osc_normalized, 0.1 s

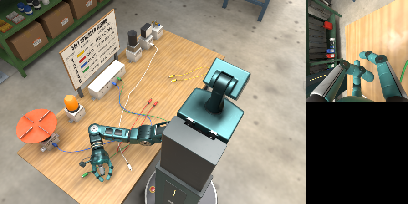R -316 323 67, -47 -53 -71, 47 53 -71, 25, tips 0 30 106, 14 8 153, -14 8 152. Base. Camera -506 -96 1320, 47 32 -83, 56 -83 0

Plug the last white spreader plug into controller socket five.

[0.000, 0.000, 0.000, 0.000, 0.000, 0.000, 0.67, 0.000, 0.000, 0.000, 0.000, 0.000, 0.000, 0.000, 0.000, 0.000, 0.176, 0.000, -0.001]
